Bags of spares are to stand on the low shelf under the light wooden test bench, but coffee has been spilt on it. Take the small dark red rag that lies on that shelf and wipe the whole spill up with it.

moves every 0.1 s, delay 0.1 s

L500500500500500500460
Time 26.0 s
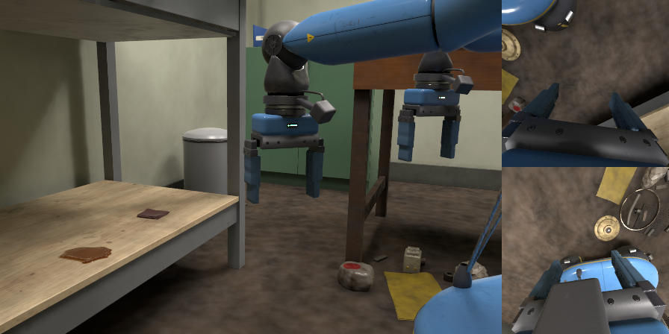C511 R587538453500600500594500535094e657468415 L514547413500600500406500465094e576471366

R499499500 L497501501500503501460
R498496501 L491503503499508504460
R496493502 L480507507498517508500
R493489504 L468511512497527512460
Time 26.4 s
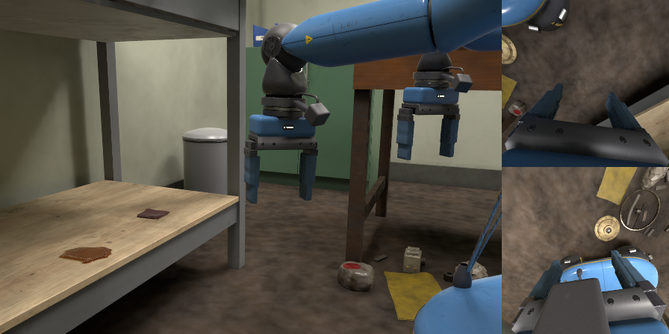C511 R586536454500600500594500535094e656468416 L510549415494600499403494479067e574471368

R491487505 L463511516495533514460
R491486505 L462508519494536515465
R492486504 L464506521493537515500
R492486504 L466504522491537515500
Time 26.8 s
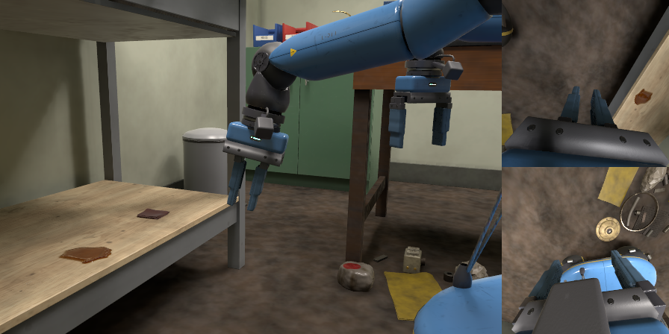C511 R583530456500600500594500535094e653467418 L493553423472596500409473532017e567470374

R492486504 L469502524490538515500
R492486504 L471500527489539516500
R493486504 L473499530488539516500
R492485504 L476497532487538516500
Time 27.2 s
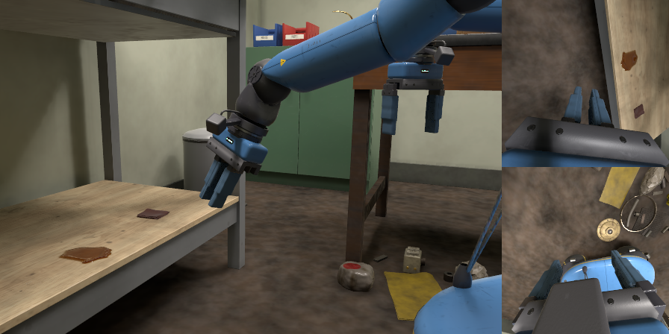C511 R579524458500600500594500535094e649465420 L480554435452587507451466580017e561468381

R493485504 L480496534487538516500
R493486503 L483495536486539516500
R493485503 L487494537485539516500
R493485504 L491493539485538517500
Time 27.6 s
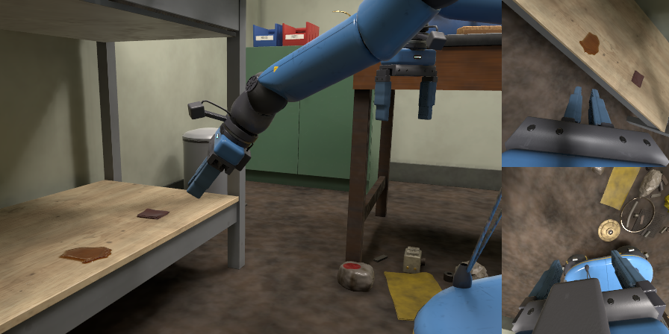C511 R576517460500600500594500535094e646464421 L473552451440577522512482598017e555466388

R495488503 L495494533487532514500
R496492502 L499496522491521510500
R498496501 L500498511496511505500
L500499504
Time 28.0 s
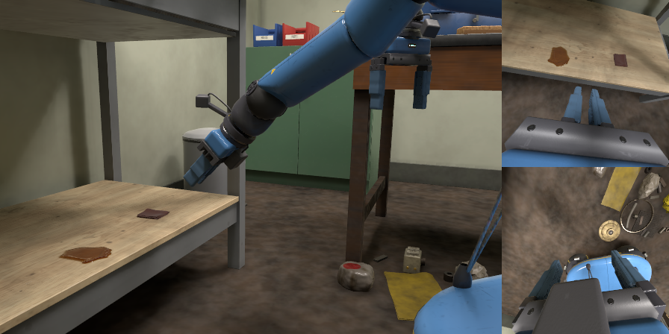C511 R574514461500600500594500535094e644463423 L472550461437571533546500589017e553464393

hold
L500500500500500500500
hold
hold
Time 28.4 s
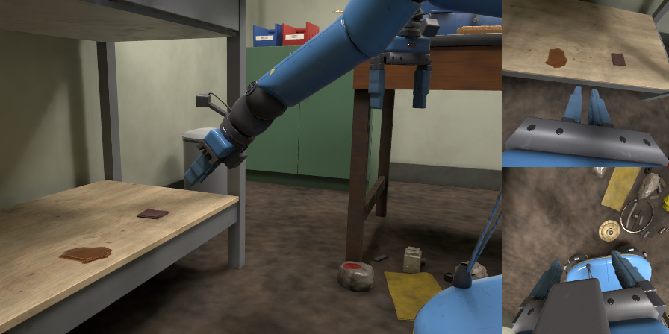C511 R574514461500600500594500535094e644463423 L472550462438571533547500588017e552464393

hold
R501501499
R501502499 Le503504497
R500503500 L500499499
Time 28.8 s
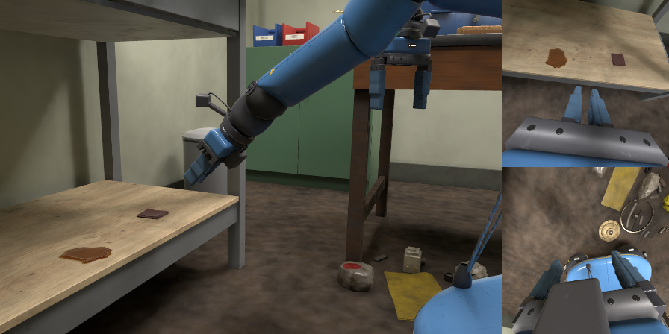C511 R574514460500600500594500535094e644463422 L472550462438571533547500588017e553465393

R500504500e499505500 Le504507496
R500505500e500506500 Le504509496
R500507500e500508500 Le504510495
R500508500e500508500 Le504511495
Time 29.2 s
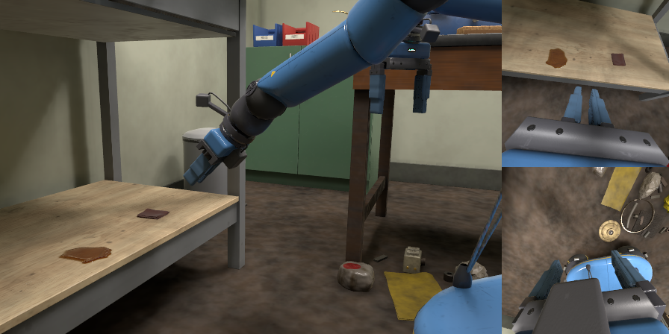C511 R574517460500600500594500535094e644466422 L471550461438571533547500588017e554468391

R500509500e500509500 Le505512495
R500510500e500511500 Le505513495
R500511500e500511500 L500499501e505514495
R500512500e500512500 Le505515495
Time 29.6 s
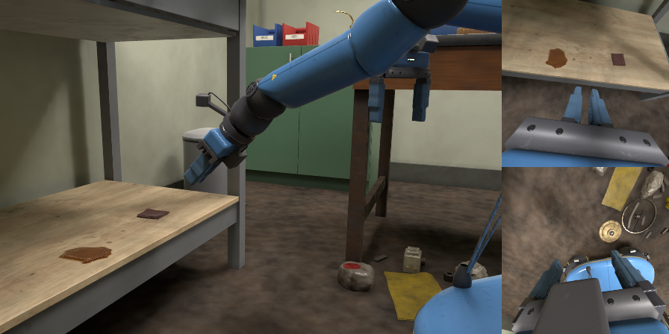C511 R574521461500600500594500535094e644471422 L472550462438571533547500588017e556474388

R500513500e500514500 Le505516494
R500514500e500515500 Le505517494
R500515500e500515500 Le505518495
R500516500e500516500 Le505518495
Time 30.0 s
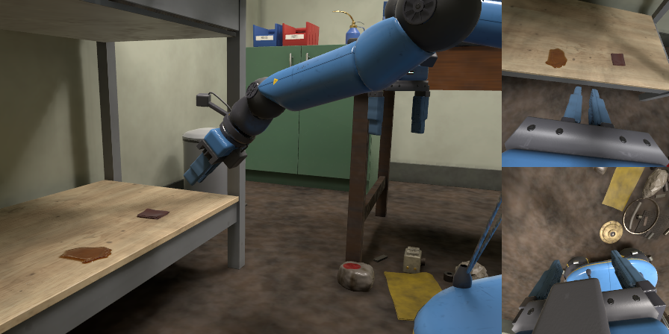C511 R574529461500600500594500535094e644477422 L472550462438571533547500588017e558481386

R500517500e500517500 L500499500e504519495
R500518500e500518500 Le504520496
R500518500e500519500 Le504520496
R500518500e500520500 Le503521496
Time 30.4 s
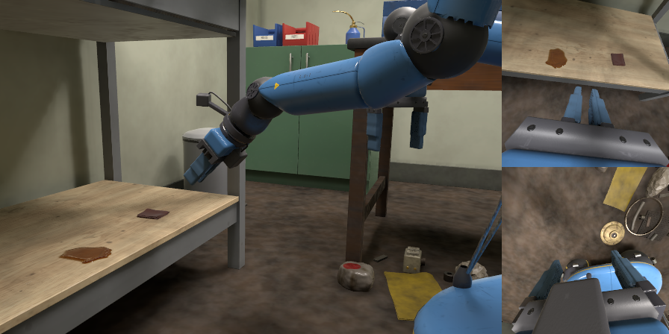C511 R574537461500600500594500535094e644485422 L472550462438571533547500588017e560490384

R500519500e500520500 Le503521497
R500521500e500520500 Le502521498
R500521500e500520500 Le502521498
R500521500e500521500 Le502521498
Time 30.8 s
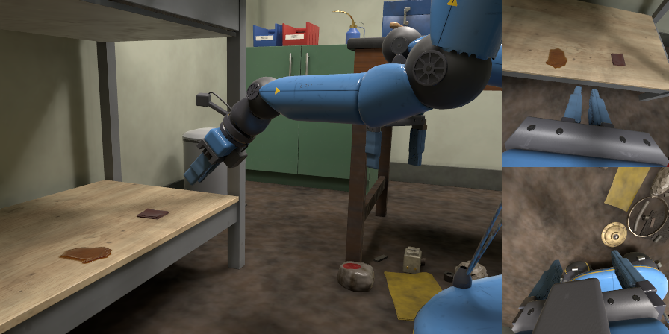C511 R574545461500600500594500535094e644494422 L472550462438571533547500588017e561500383

R500522500e500521500 Le501521499
R500522500e500521500 Le501521499
R500522499e501521500 Le500521500
R500523499e501521500 Le500521500
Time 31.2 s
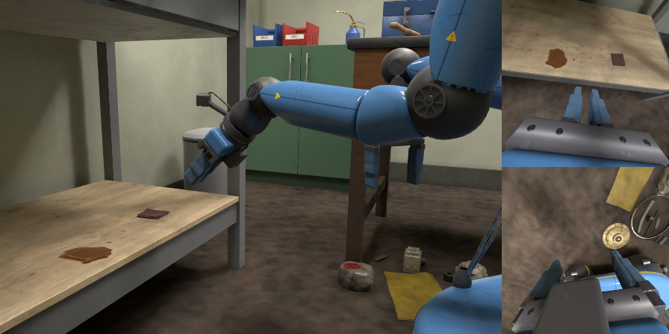C511 R574555461500600500594500535094e644504422 L472550462438571533547500588017e562509383

R501523500e501521500 Le499520501
R501521500e500520500 Le499520501
R500520500e500520500 Le499519501
R499519500e500520500 Le498519502
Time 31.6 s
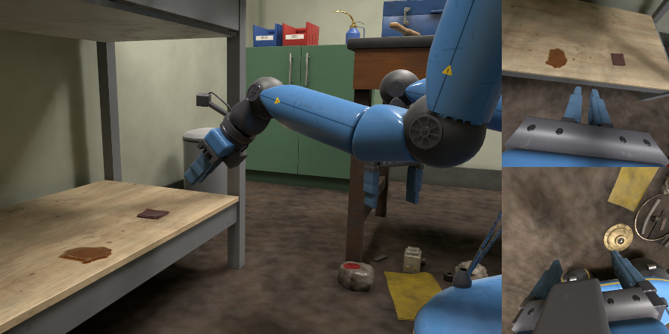C511 R574566460500600500594500535094e644513422 L472550461438571533547500588017e561518383

R500519500e500520500 Le498519502
R500518500e500520500 Le498519503
R500519500e500520500 Le497519503
R500520500e500520500 Le497519503
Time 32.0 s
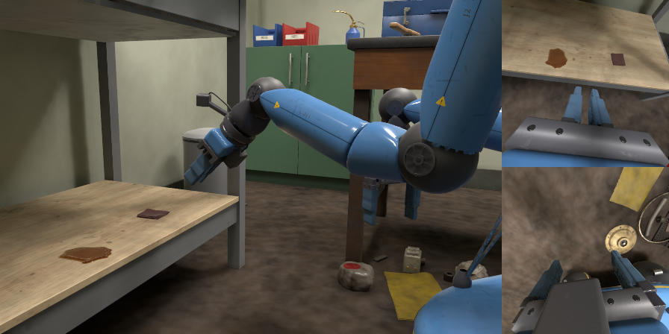C511 R574574461500600500594500535094e644522422 L472550462438571533547500588017e560527384

R500520500e500520500 Le497519504
R500520500e500520500 Le496519504
R500520500e500520500 Le496519504
R500520500e500520500 Le496518505
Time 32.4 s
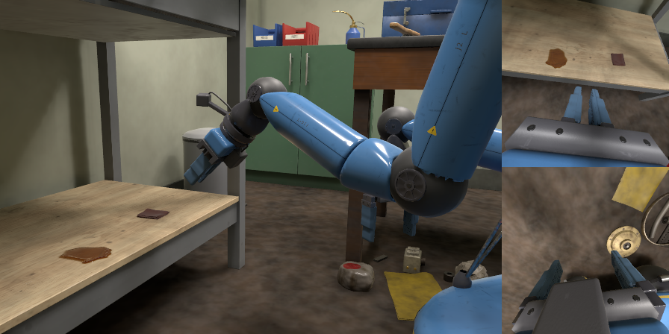C511 R574583461500600500594500535094e644531422 L472550462438571533547500588017e559535386

R500519500e500520500 Le495518505
R500519500e500520500 Le495518505
R500519500e500520500 Le495518506
R500519500e500520500 Le494518506
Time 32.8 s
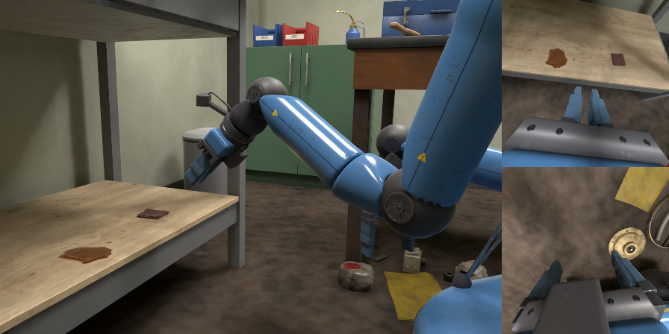C511 R574592461500600500594500535094e644540422 L472550461438571533547500588017e556543388

R500518500e500520500 Le494517506
R500517500e500520500 Le494517506
R500517500e500520500 Le494517507
R500516500e500519500 L500500500e494516507
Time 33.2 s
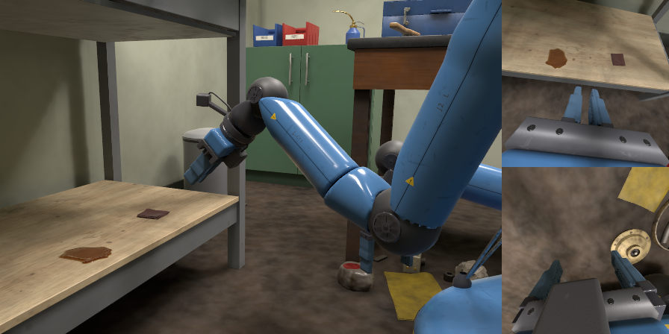C511 R574600461500600500594500535094e644549422 L472550462437571533547500588017e554550391

R500515500e500517500 Le494514506
R500514500e500515500 Le495512506
R500513500e500513500 Le495510505
R500512500e500512500 Le496509504
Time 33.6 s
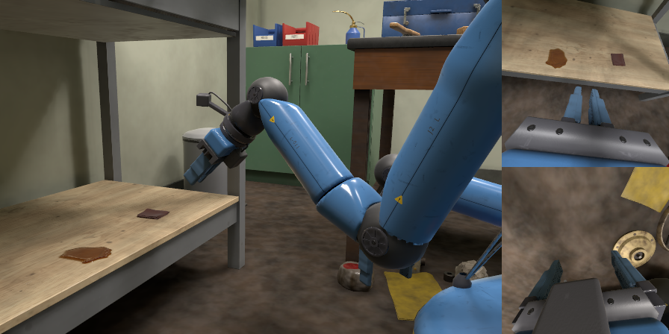C511 R574607461500600500594500535094e644555422 L472550462438571533547500588017e551556394

R500511500e500511500 Le496508504
R500510500e500510500 L500501500e497508504
R500509500e500509500 Le497507503
R500508500e500508500 Le497506503
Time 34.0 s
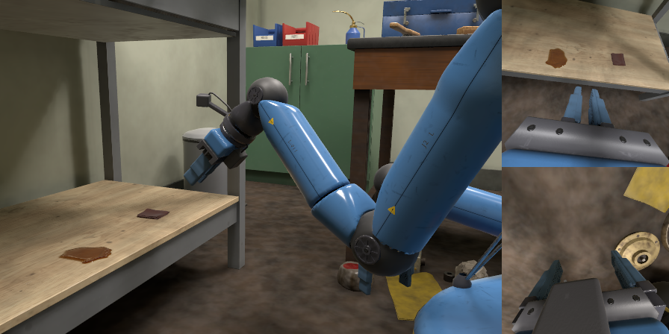C511 R574611461500600500594500535094e644560422 L472550462438571533547500588017e550559396

R500507500e500507500
R500505500e500506500
R500504500e500504500
R500503500e500503500
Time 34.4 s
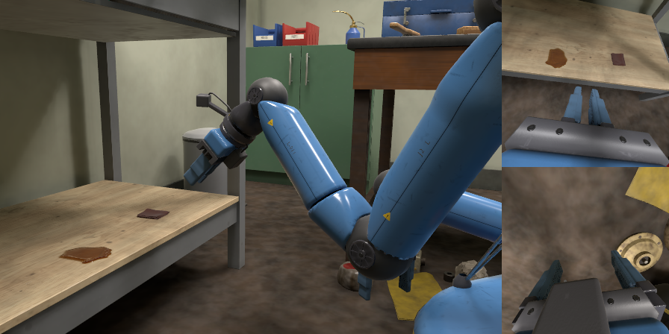C511 R574613461500600500594500535094e644562423 L472550462438571533547500588017e548561397

hold
hold
hold
hold
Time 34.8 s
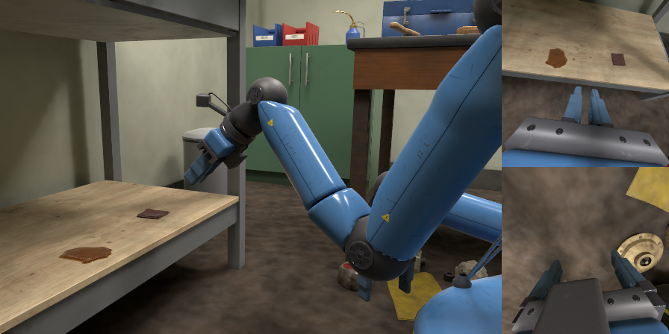C511 R574613461500600500594500535094e644563423 L472550462438571533547500588017e548561397

L496503507501501501500
L492507515502502502500
L487511525502504503500
L482515533503505505500
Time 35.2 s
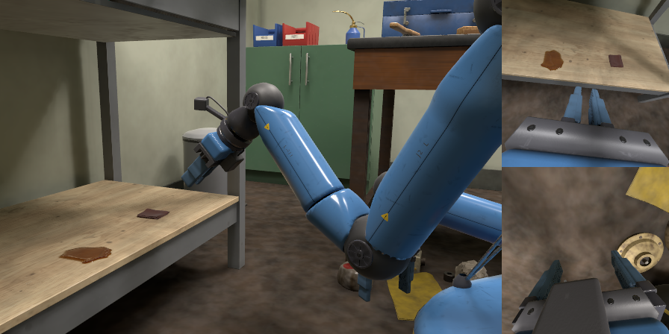C511 R574613461500600500594500535094e644563422 L468553468437569536550500587017e548561399

L480517536503505505500
L480517537504505505500
L480516538504505505500
L481516537504505505500
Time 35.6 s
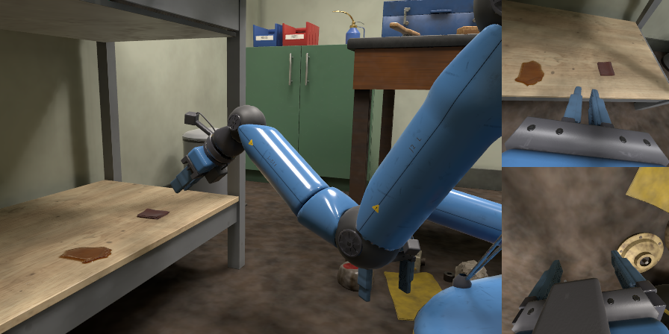C511 R574613461500600500594500535094e644563422 L459561485435562544556499583017e545557403

L481516537504505506500
L480516537504506506500
L480516538504506505500
L481515535503505505500
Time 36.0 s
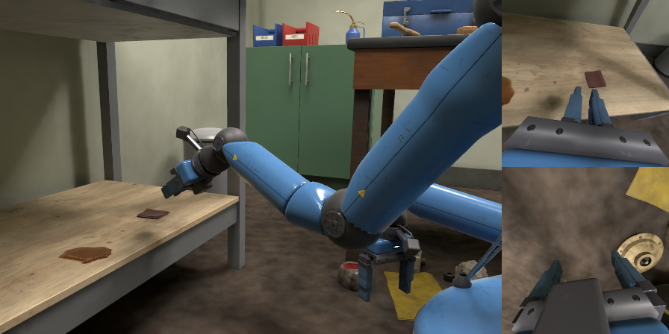C511 R574613461500600500594500535094e644563422 L450568501435554553562499578017e539551410

L487511526502504504500
L492507516502502502500
L496503508502501501500
hold
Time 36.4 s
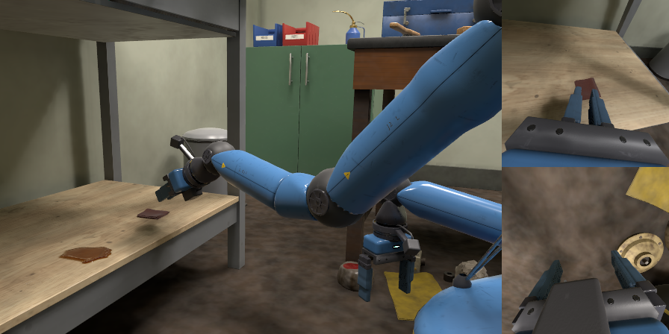C511 R574613461500600500594500535094e644563422 L446572510435550557565500576017e536546415

hold
L496502503500500500483
L492505507
L489509509499500500500
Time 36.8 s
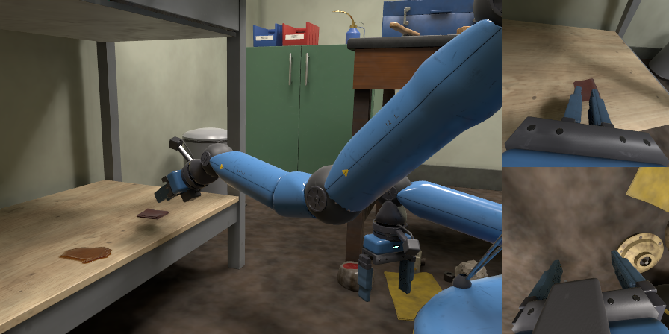C511 R574613461500600500594500535094e644563422 L445573511435550557565499576017e534544416

L488515510
L490519509
L493521506500499499500
L496521504
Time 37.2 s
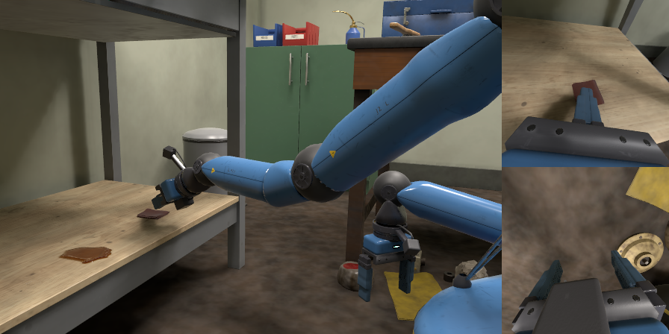C511 R574613461500600500594500535094e644563422 L440581515434551556565500576000e529536422

L498518502
L500513501
L501512499
L502513498
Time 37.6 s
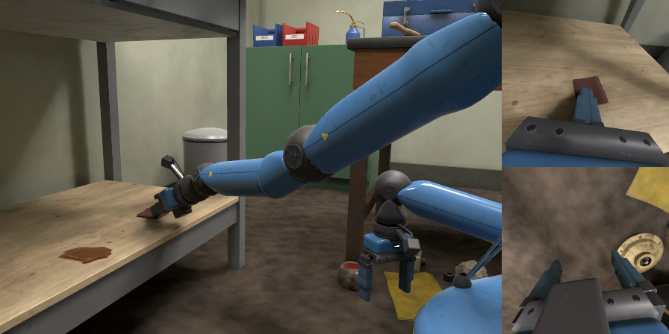C511 R574613461500600500594500535094e644563422 L439584516434549556565500576000e527530425

hold
hold
R500501500
L502511495496499496500
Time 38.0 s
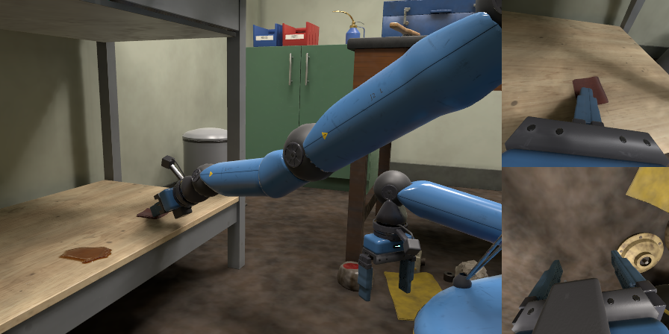C511 R574613461500600500594500535094e644563422 L439584516434549557565500576000e527530425

L503507492494496493500
L504505488493494490500
L505505486493494490500
L504506485493494491500
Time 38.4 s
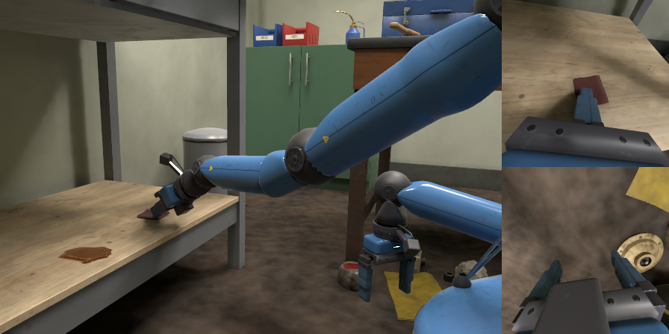C511 R574613461500600500594500535094e644563423 L440584512436561546558499581000e528532424

R500500500 L505506484493494491500
L506506481493495490500
L507506476492495488500
L508506476493496489500
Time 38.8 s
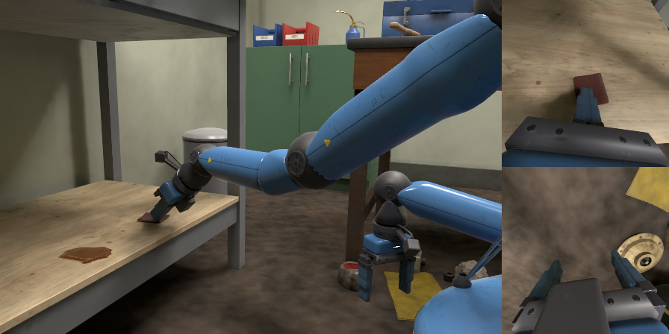C511 R574613461500600500594500535094e644563422 L442585505441572536552500585000e528534423

L507505481
L505499488499499498517
L503487494
L501483498
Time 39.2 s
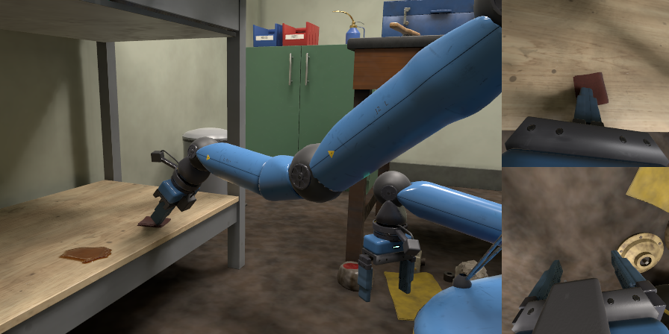C511 R574614461500600500594500535094e644563422 L444583499444576533551499586000e529538420

L500489500
hold
hold
hold
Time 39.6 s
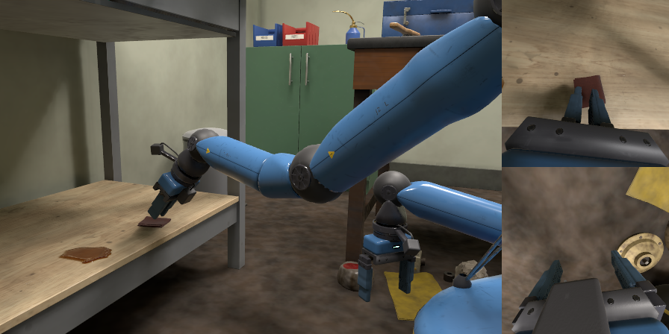C511 R574613461500600500594500535094e644563422 L444580499445576533551499586017e529538420

L500499500
hold
hold
L493505509501500502500
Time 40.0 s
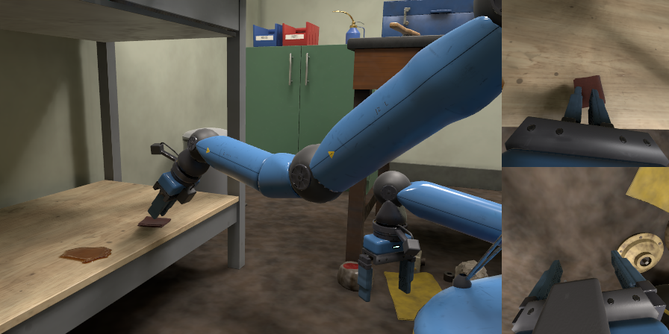C511 R574613461500600500594500535094e644563422 L444580499445576533551499586017e529538420

L488510516502500504500
L491512512502501504500
L497511505
L500507502501500501500
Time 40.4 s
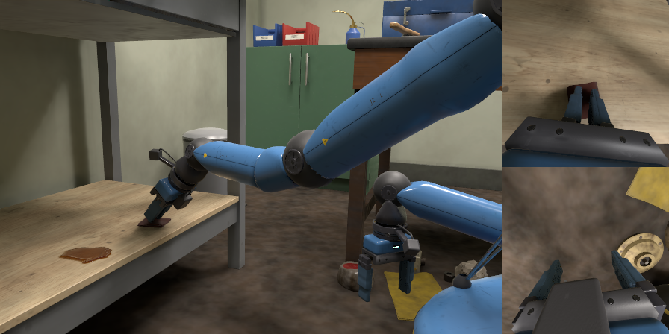C511 R574613461500600500594500535094e644563422 L440585504441573535551500586017e527532423

hold
hold
L500504500500500500491
L500504500500500500491
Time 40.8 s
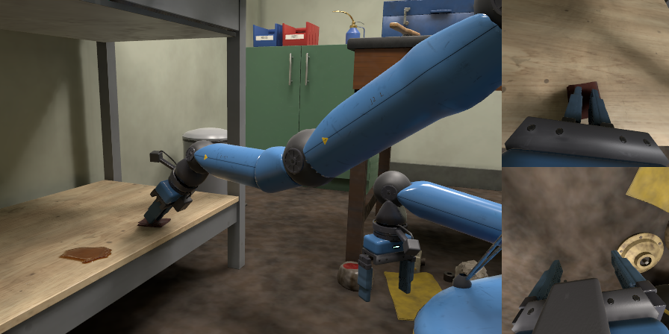C511 R574613461500600500594500535094e644563422 L440585505440572536551500586017e527532424

L501503499499500499491
hold
hold
L501503500500500500495
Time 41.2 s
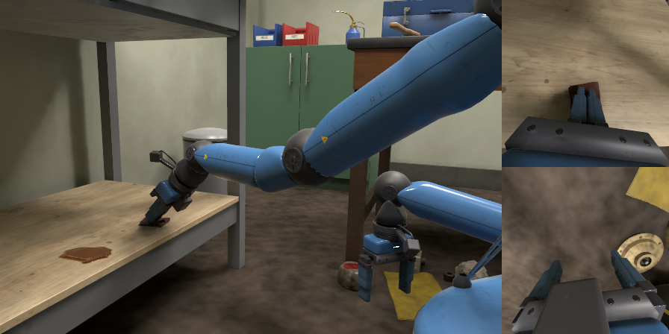C511 R574613461500600500594500535094e644563423 L440585504440572535551500586006e527532424

hold
hold
hold
hold
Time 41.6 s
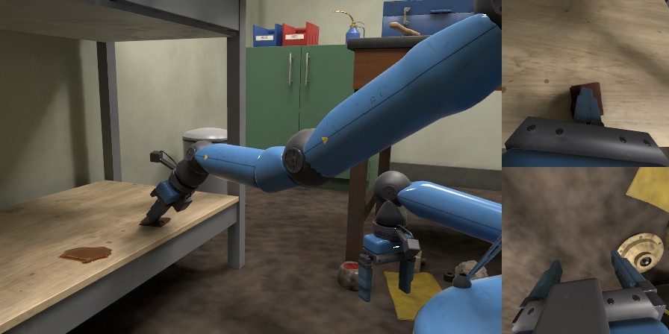C511 R574613461500600500594500535094e644563422 L440585504440572535551500586000e527532424

hold
hold
hold
hold
